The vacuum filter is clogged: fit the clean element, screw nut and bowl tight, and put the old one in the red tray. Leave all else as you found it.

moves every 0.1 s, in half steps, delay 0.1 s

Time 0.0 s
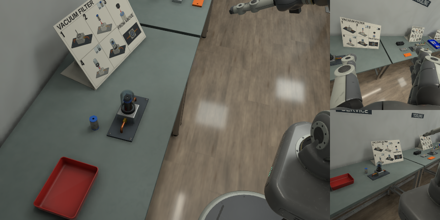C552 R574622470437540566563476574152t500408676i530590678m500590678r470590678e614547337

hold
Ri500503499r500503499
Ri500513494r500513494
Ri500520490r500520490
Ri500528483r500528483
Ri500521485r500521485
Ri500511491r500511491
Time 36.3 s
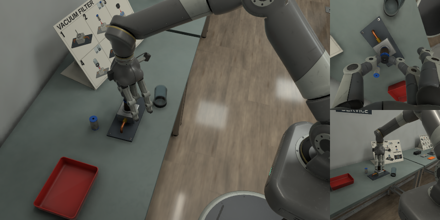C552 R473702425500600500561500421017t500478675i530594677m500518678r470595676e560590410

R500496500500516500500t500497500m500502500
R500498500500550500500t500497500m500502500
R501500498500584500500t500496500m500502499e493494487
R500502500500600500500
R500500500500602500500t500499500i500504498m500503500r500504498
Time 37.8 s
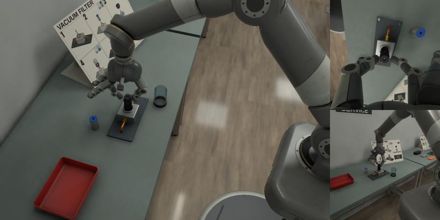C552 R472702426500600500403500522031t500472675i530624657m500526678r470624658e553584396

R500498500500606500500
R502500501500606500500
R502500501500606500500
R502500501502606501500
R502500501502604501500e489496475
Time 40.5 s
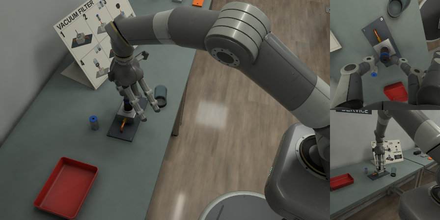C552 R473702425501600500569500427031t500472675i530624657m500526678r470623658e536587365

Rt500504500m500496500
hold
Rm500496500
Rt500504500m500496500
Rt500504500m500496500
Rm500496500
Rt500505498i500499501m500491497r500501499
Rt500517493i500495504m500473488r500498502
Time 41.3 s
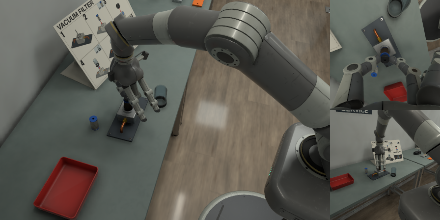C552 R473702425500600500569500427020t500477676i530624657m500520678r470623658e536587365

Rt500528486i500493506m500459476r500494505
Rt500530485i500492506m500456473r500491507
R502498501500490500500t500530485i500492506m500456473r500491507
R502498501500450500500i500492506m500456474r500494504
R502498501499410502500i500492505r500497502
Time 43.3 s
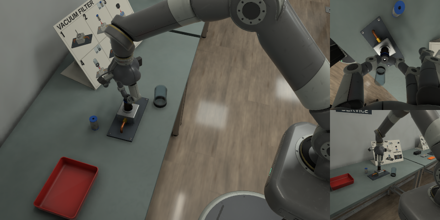C552 R473702425500600501430500572016t500479675i530598676m500518677r470606672e550583389

R499498502498392499500
R499498502498392499500
R499498502500394500500
R499498502500396500500
R499498502500396500500
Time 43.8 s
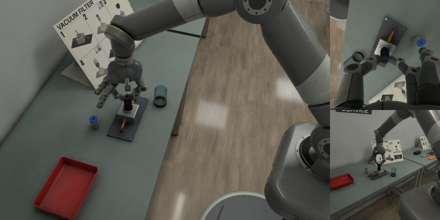C552 R473702425500600500403500478016t500479675i530598676m500518677r470606672e554584398

R499498502500398500500
R500498500500398500500
R500498500500398500500
R500498500500398500500
R500498500500398500500
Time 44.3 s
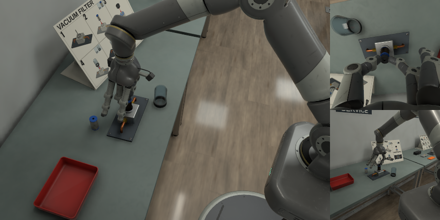C552 R473702425500600500465500406016t500479675i530598676m500518677r470606672e558587404

R500498500500398500500
R500498500501398498500e513516526
R500498500501398498500e523532545
R502498501500426500500e524532543
R502498501499468502500
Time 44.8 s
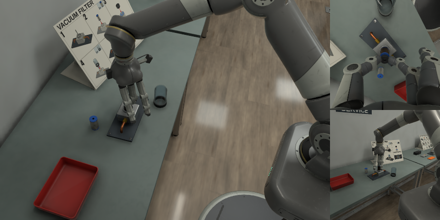C552 R473702425501600500556500417016t500479675i530598676m500518677r470606672e561592412

hold
hold
Rt500522491m500468484r500502499
Rt500506498m500490497r500501500
R500498500500506500500t500499500m500501500
R500498500500516500500t500498500m500502500
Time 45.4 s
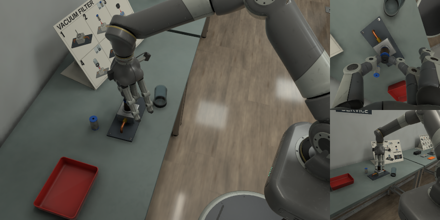C552 R473702425500600500562500421017t500478675i530598676m500518677r470607671e563594415

R501500498500548500500t500497500m500502500
R499500497500582500500t500497500m500502500
R498500499501596498500m500502499
R498500499501598498500t500498499e492490486
R500500500500598500500t500499500i500508496m500502500r500506496
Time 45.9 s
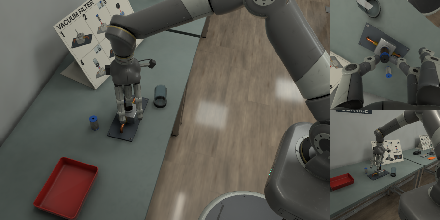C552 R473702425500600500511500401025t500474675i530598676m500522678r470605672e561592412

R502500501500598500500i500515491m500503501r500512491
R500498500500600500500t500499501i500514491r500510493
R498498499500602500500t500499501i500510493r500513490
R499500502500602500500i500510492e493492484
R499500502500602500500t500499500i500511491m500501500r500509492
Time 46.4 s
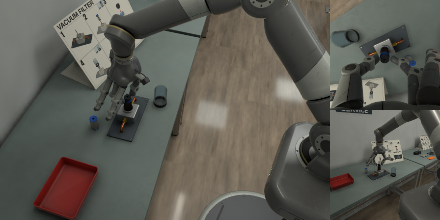C552 R473702425500600500425500434029t500472676i530613666m500525678r470615665e559588407

R501500503500604500500
R500500500500602500500r500504496
R500500500500602500500i500502498r500505496
R502498501500602500500
R502498501500602500500e492492482
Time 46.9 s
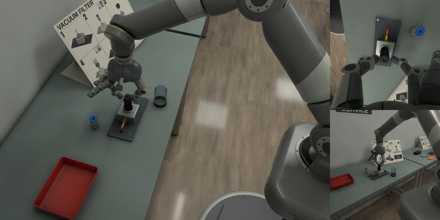C552 R472702426500600500403500526031t500472676i530624658m500526678r470621660e556586401

R502500501500604500500r500501499
R502500501500602500500
R500500500500602500500
R501500498500604500500
R501500498500602500500
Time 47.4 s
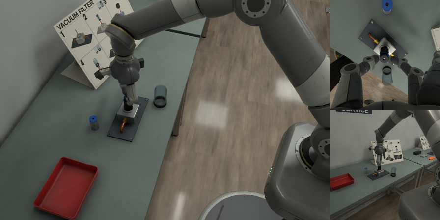C552 R473702426500600500469500595031t500472676i530624657m500526678r470625657e553584395

R502500501500602500500e489494478
R502500501502602501500
R502500501501602498500
R501498498500602500500
R499498497500604500500
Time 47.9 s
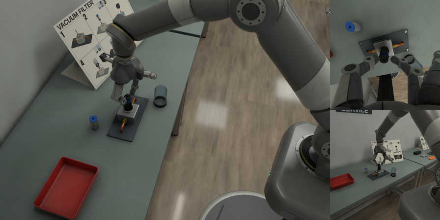C552 R473702426500600500562500578031t500472676i530624657m500526678r470625657e549582387

R501500498500602500500e487500474
R500500500501602498500
R500500500501602498500
R499500497500602500500
R501500498500602500500e487502474
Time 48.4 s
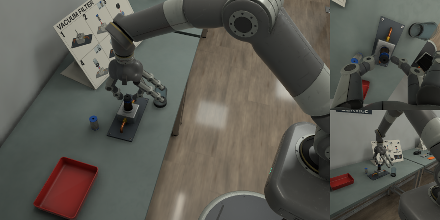C552 R473702426500600500600500491031t500472676i530624657m500526678r470625657e544582379

R500500500503572499500
R500500500503528499500
R500500500500504500500
hold
hold
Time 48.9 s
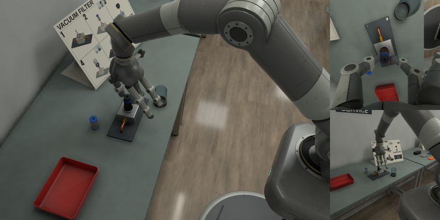C552 R473702425500600500581500442031t500472676i530624657m500526678r470625657e542583375

hold
Rt500504500m500495500
R500500500
Rt500504500
Rt500504500m500495500
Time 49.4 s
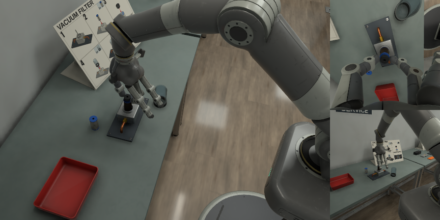C552 R473702425500600500582500442026t500474676i530624657m500523678r470625657e542583375

Rt500504500
Rt500501500m500498500
Rt500513495i500496503m500480491r500496503
Rt500525489i500493506m500463480r500493506
R500500500500486500500t500531484i500492506m500455472r500493506
R500498500500446500500t500530485i500492506m500456474r500492506
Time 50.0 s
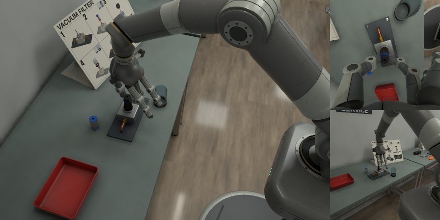C552 R473702425500600500582500442018t500477675i530621660m500519677r470621660e542583375

R502498501500410500500t500530485i500492506r500492506
R502498501500398500500i500492505r500492506
R502498501500396500500i500492505r500492505
R502498501500394500500i500492505r500492505e522496535
R502498501500396500500i500492505r500492505
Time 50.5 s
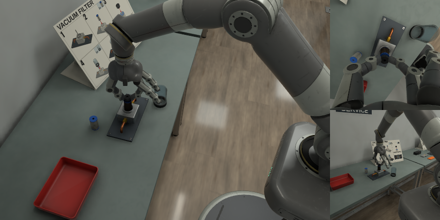C552 R473702426500600501599500516016t500478675i530608669m500518677r470610669e545582381

R502498501497396501500i500492505r500492505
R502498501498396499500i500491504
R502498501500396500500
R502498501499394502500
R502498501499396502500
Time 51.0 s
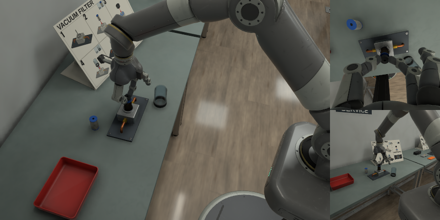C552 R473702426500600501539499592016t500478675i530596675m500518677r470599675e550583389

R501498503500396500500e517506532
R501498503500396500500
R501498503498396499500
R501498503500396500500
R499498502500396500500
